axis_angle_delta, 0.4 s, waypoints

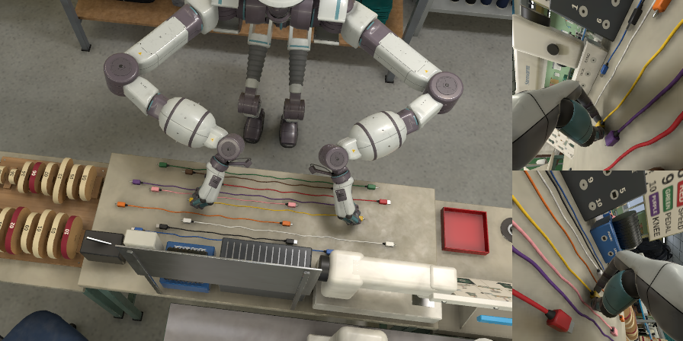R 804 -209 21, 7 -57 -82, 99 -3 11, 1, tips 20 42 153, 25 73 155, 9 54 88. L 792 362 21, 5 58 -81, -99 -5 -10, 1, tips 20 -42 153, 24 -73 155, 9 -54 88. Base. Camera 1466 73 1757, -42 -4 -91, -13 99 1

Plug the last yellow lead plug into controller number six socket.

right position: 0.0 0.5 2.6; rotation: 0.75 -0.33 0.57 0.1; gripper: 0.0; thumb: 0.1 0.4 -0.1; index: 0.0 -0.4 -0.1; middle: 0.0 0.0 -0.5
left position: 0.1 -0.6 2.7; rotation: -0.57 -0.74 0.36 0.1; gripper: 0.0; thumb: 0.1 -0.6 -0.1; index: 0.0 0.5 -0.2; middle: 0.0 0.0 -0.5
base: 0.0 0.0 0.0
